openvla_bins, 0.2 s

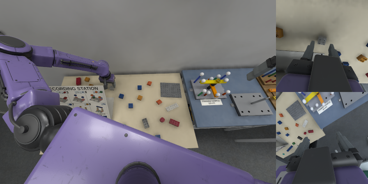R 461 -42 376, 0 43 90, 94 31 -15, 94. L -208 -50 800, 0 43 90, 100 7 -4, 50. Base. Head 20 64. Camera 759, 0 -43 -90

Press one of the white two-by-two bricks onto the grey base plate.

128 128 128 128 128 128 255 128 129 130 128 128 128 136 128 128 128 128 128
